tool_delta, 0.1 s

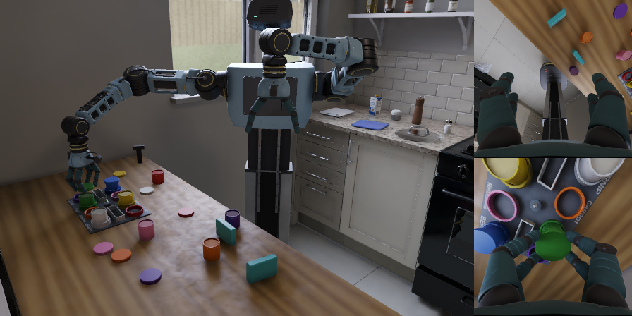R -548 552 1191, 1 100 0, -38 0 -92, 35, tips 20 -25 130, 19 26 131, -19 27 131, -19 -27 131. L 96 269 957, 0 100 0, -99 0 11, 112, tips 19 66 131, 19 -66 131, -19 -66 131, -19 66 131. Base. Camera 648, 0 35 94, 100 0 0

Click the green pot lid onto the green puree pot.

R489498510500499500485t498531486i500452470m500452470r500547472 L500500500 B500500500
